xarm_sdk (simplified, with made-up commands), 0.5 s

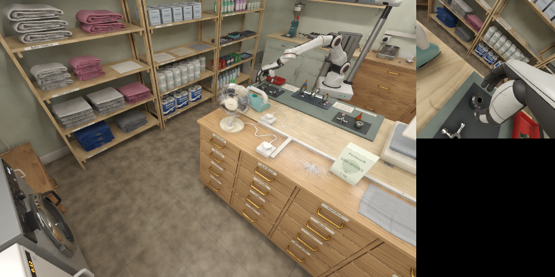R 543 -587 941, 0 0 -100, -23 -97 0, 62, tips 21 25 177, 34 108 178, 9 108 178, -14 57 94, -30 56 84. Base. Camera 2167 -426 1662, -69 -29 -66, -40 91 2
arm.set_servo_cartesian([543.3, -587.0, 940.6, 179.8, -0.1, -13.1])
arm.set_gripper_position(385)
arm.move_thumb(21.3, 24.9, 176.7)
arm.move_index(34.2, 107.7, 177.6)
arm.move_middle(8.6, 108.2, 178.0)
arm.move_ring(-13.7, 57.1, 93.8)
arm.move_little(-30.0, 55.6, 84.3)
base.move(0.0, 0.0, 0.0)

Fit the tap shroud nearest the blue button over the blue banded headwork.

arm.set_servo_cartesian([543.7, -587.1, 905.1, 179.9, 0.1, -13.0])
arm.set_gripper_position(277)
arm.move_thumb(21.5, 33.5, 176.7)
arm.move_index(33.4, 97.7, 178.4)
arm.move_middle(8.6, 98.3, 178.0)
arm.move_little(-29.7, 55.7, 84.5)
base.move(0.0, -0.1, 0.0)
